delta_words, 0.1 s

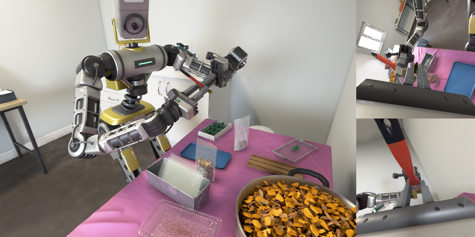R 72 204 678, 73 -36 58, 67 25 -70, 25. L 83 217 735, -73 42 -54, 15 87 47, 9. Base. Camera 520, -1 42 91, 100 4 0

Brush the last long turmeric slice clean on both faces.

R right 1 down 2 away 1 tipaway 0 close 10 L right 0 close 1 B500500500
